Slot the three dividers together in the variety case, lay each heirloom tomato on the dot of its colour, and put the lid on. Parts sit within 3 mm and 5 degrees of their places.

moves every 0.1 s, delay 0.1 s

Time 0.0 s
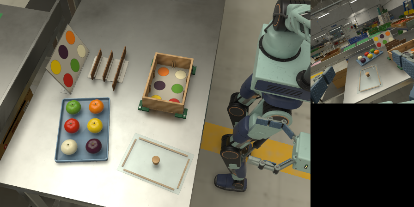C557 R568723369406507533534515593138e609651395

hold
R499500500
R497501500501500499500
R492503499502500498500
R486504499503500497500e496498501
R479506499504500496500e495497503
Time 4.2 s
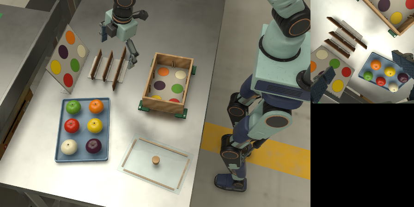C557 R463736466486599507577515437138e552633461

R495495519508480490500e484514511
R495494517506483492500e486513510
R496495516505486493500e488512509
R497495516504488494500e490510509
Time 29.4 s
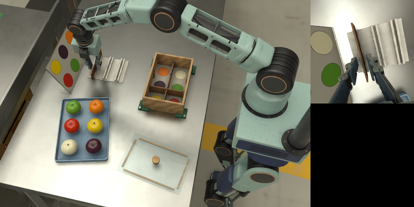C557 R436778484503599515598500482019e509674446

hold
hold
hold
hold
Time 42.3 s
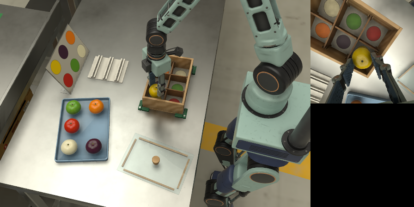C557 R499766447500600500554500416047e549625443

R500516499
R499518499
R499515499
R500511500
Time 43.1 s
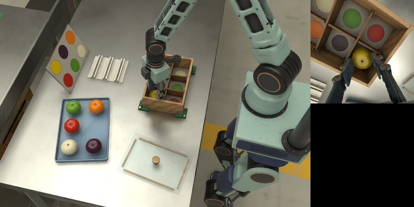C557 R499776447500600500554500416047e543630445

R500501500500501500503
hold
hold
R500500500
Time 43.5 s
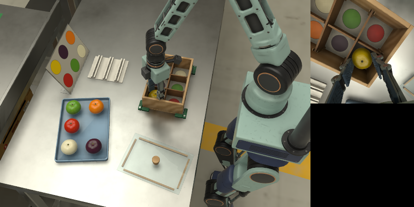C557 R499776447500600500553500415050e543630445

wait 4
R500496500
R500492500
R500485500
R500479500
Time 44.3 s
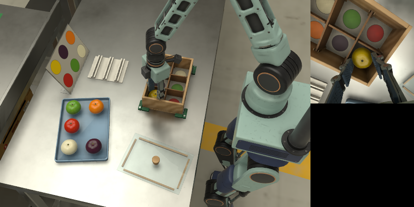C557 R499774447500600500553500415050e544629445

R500474500
R499472499500499500514e520488496
R493473495
R485476490500499500500
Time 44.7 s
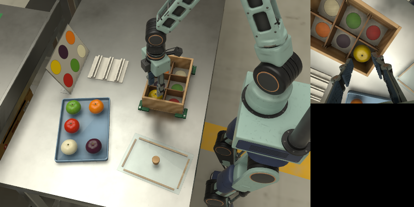C557 R499764447500600500554500416050e552624442

R472486480500497499500
R462496474499496499500
R458502471499496500500
R457502470500495500500
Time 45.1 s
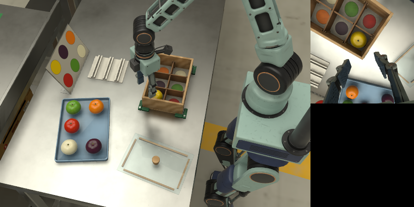C557 R488757440500600500557500418064e549624440

R457502469500495501500
R456503469500496501500
R457503470500496501500
R458502471500495501500
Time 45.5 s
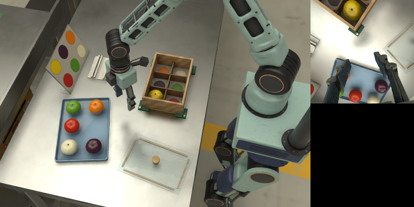C557 R466758425501600500563500422064e532634436

R458502471500496501500
R457503470500496500500
R456503469500495500500
R456503470499495501500
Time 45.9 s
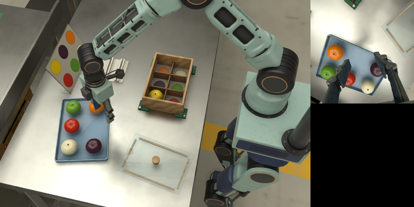C557 R450759414501600500567500426064e522642432

R458502471499496502500
R458503471500496501500
R460509472500496501500
R464515475500496501500
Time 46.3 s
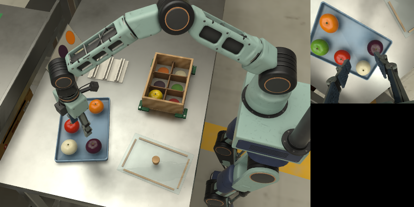C557 R432760401501600500572499431064e509658423

R476517485
R488517493500499502500
R495511499
R498503500
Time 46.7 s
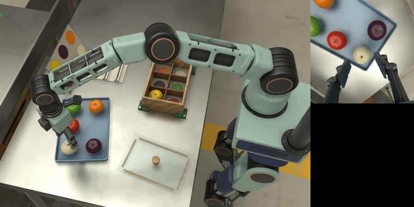C557 R421768393501600500575499434064e502674414

hold
hold
R500503500500496500500
R500507500500490500500
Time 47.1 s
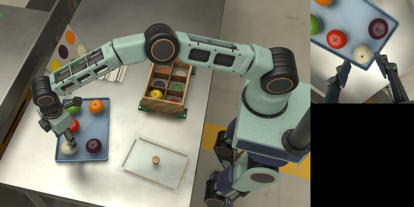C557 R420768393500600500575500434064e502673415

R500511500500486500500
R499513500500484500500
R499515500500488500500
R500515500500494500500
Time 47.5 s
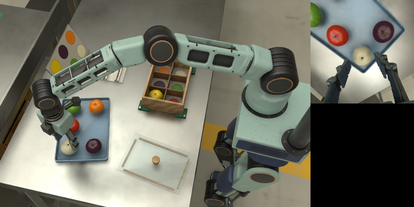C557 R420772393500600500586500449064e501676415

R500508499
hold
R500500500
R500500500500500500481
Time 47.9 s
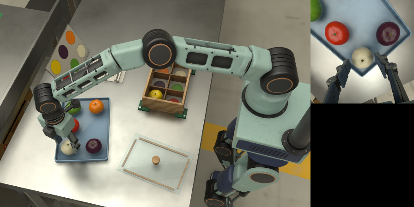C557 R420776393500600500589500454064e501679415

hold
R500500500
hold
hold
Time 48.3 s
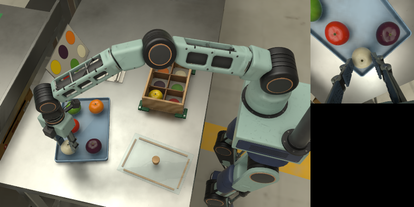C557 R420776393500600500589500454048e501679415

hold
R500500500500500500497
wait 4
R500495500
R500487501
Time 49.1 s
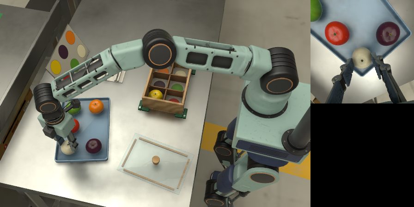C557 R420776393500600500589500454047e501679415

R501472501500501500500
R505460503500502500500
R513455511500504500500e514463516
R522459519500506500500
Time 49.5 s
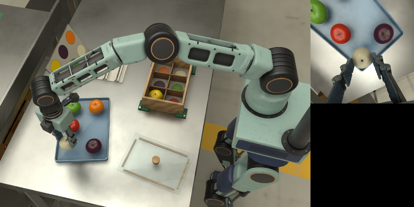C557 R422763394500600500588500452047e504667418

R532472528500507500500
R540485532500507500500
R543495535500506499500
R543499536500506499500
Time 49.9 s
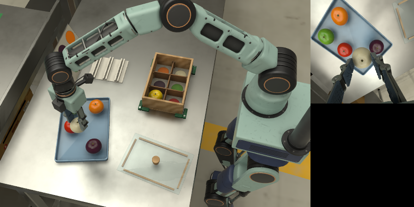C557 R434753404499600500583501444047e514651427

R543500536500506499500
R544499536500505499500
R544500536500505499500
R543500535500506499500
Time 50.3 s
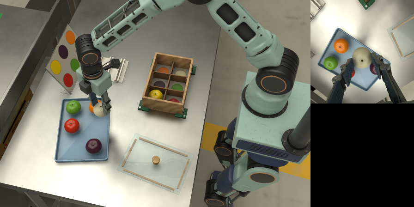C557 R453752420499600500578501437047e527638436

R543500536500506499500
R543499536500506499500
R543499536500506499500
R542500535500506499500
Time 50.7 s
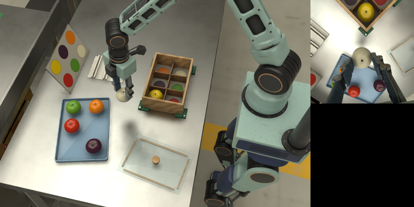C557 R474752438499600500571501430047e545626441

R542500535500505499500
R543500536500505499500
R543499536500506499500
R544500536500506499500
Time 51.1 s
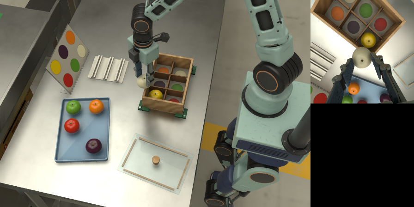C557 R493753453499600499565500424047e557621443

R543500536501506499500
R542500536501506499500
R542501535500506499500
R541504534500505499500
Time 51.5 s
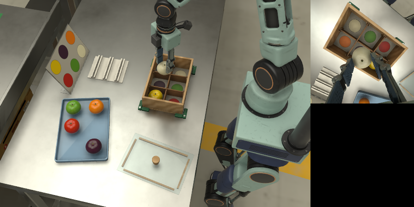C557 R509753467499600500559500419047e565619443

R531513527500504500500
R520522517501503500500e501508519
R509527508e494512521
R502525501e488512516
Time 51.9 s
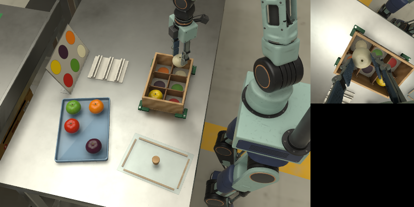C557 R524758478499600500553500415047e570620449

R500516499
hold
R500499500500500500500
hold
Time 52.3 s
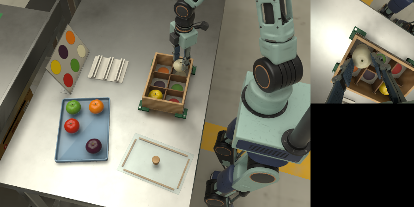C557 R524765478500600500553500415047e567623454

R500500500
R502503501
R504507501
R503513501
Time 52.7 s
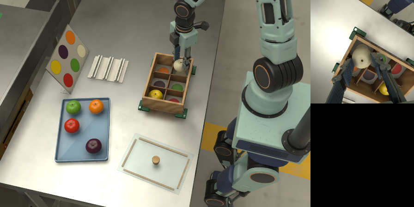C557 R525766479500600500553500415047e567623455

R502518501
R501517501
R501514500
R500510499
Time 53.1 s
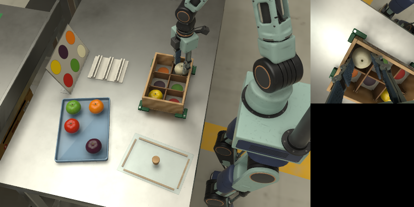C557 R525773479500600500553500415047e564626458

R499506499
R499503500
hold
hold
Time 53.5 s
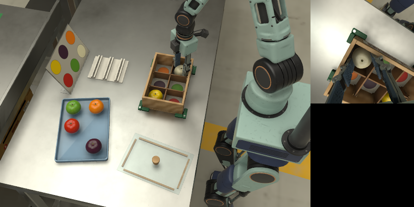C557 R525775479500600500553500415047e561628459

R500501500500500500503
hold
hold
hold
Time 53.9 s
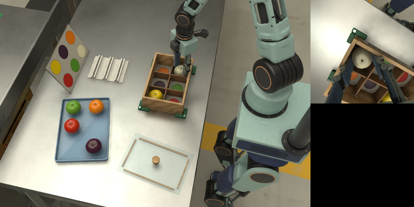C557 R525776479500600500553500415050e561628460

hold
hold
R500496500
R500491500
R500485500
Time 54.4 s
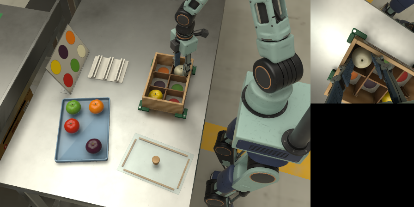C557 R525774479500600500553500415050e562627459

R500480500
R500475500
R499472500500500500514
R492473497500498500500
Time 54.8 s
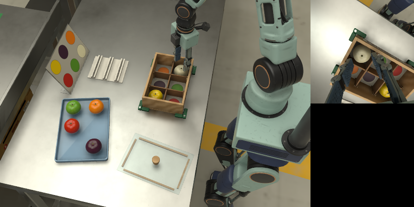C557 R525765479500600500553500415050e567623454

R483477492500496500500
R471486485500493500500
R460495479499490500500
R454501477499488500500
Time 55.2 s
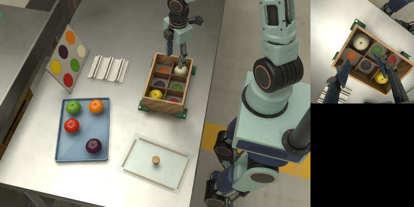C557 R513757473500600500562500421064e566621449

R454503476500488500500
R454503476500489500500
R454502476500489500500
R453502476500488501500
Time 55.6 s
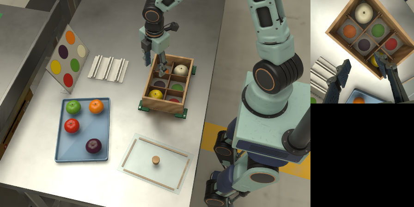C557 R496758464501600500573499432064e557624450

R453502476500488501500
R454503476500488501500
R455503477500488501500
R454502476500488501500
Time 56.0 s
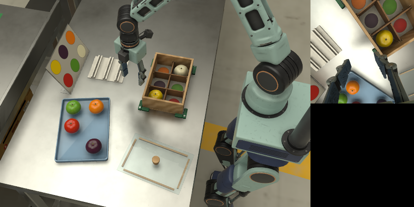C557 R475759453501600500584500446064e544631450

R454502476500489501500
R454503476500489501500
R454504477500488501500
R457508478500489501500
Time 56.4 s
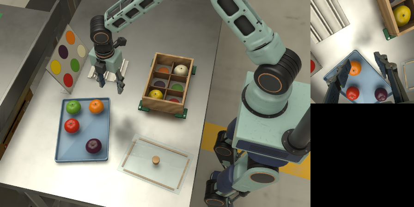C557 R455760443501600500592499462064e530641449

R464514481500491501500
R476518487500494501500
R488518495500497501500
R496511499
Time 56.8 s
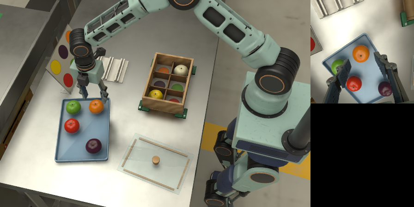C557 R442766436501600500596499473064e518653445

hold
R500500500
hold
hold
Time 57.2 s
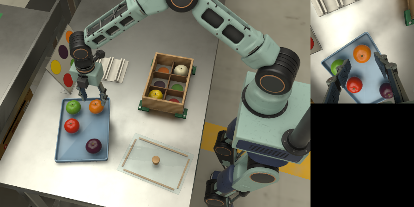C557 R441768436500600500596500473064e517655445

hold
R501509500500498500500
R501517501500497500500
R500520501
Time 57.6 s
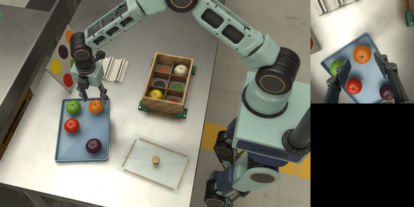C557 R441770436500600500597500475064e517656445

R499516500500499500500
R500509500
hold
hold
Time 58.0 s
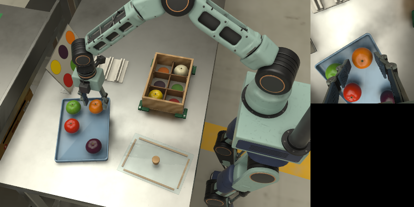C557 R441776436500600500597500476064e515659446

R500500500500500500481
hold
hold
hold
hold
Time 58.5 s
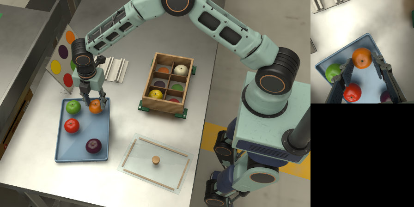C557 R441776436500600500597500476048e515659446

hold
R500494500
R501486500e505494503
R501473501500498500500
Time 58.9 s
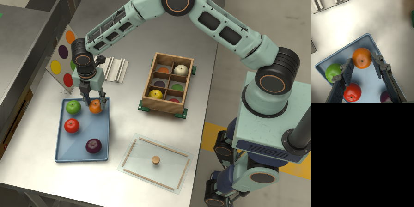C557 R441775436500600500597500476047e515659446

R504462503500495500500
R512457508500490500500
R522459514500486500500
R532471522500485500500
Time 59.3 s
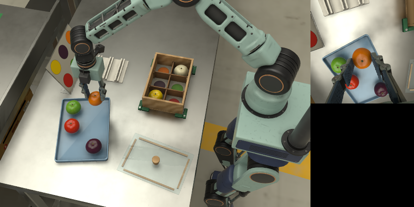C557 R444761438500600500599500484047e521651447

R539485528500486500500
R542495530499486500500
R543498530499486499500
R544500531500487499500
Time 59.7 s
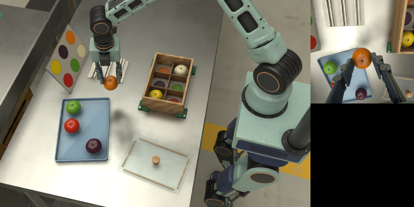C557 R459752449499600500600501506047e536639454

R544500531500487499500
R545500532500487499500
R544499531500487500500
R543499530500487500500
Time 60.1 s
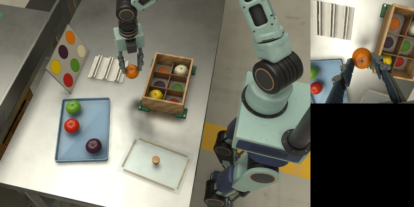C557 R481752464500600500596500528047e555631460

R544500531500487499500e534492510
R543502530500487499500e533495510
R541505529500488500500
R531513521500491500500
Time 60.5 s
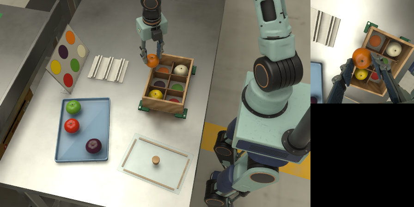C557 R500753477500600500588500547047e570629464

R519522513500495499500
R508528506501497499500
R502526502
R501515500
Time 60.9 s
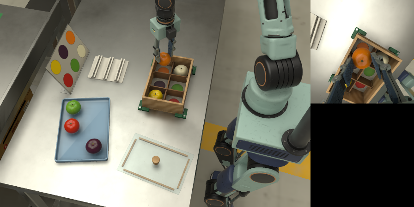C557 R508761482500600500585500553047e570632468

hold
hold
hold
R499503502
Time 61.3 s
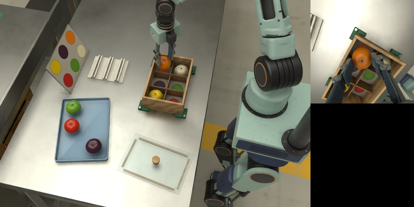C557 R508765482500600500585500553047e569633470

R499507503
R499514503
R499518502
R499517501
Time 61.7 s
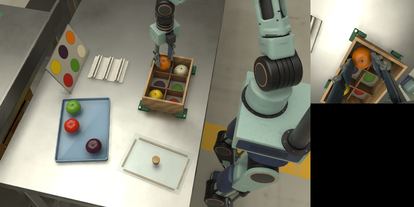C557 R508770483500600500585500553047e566636472

R500514501
R500510500
R500506500
hold
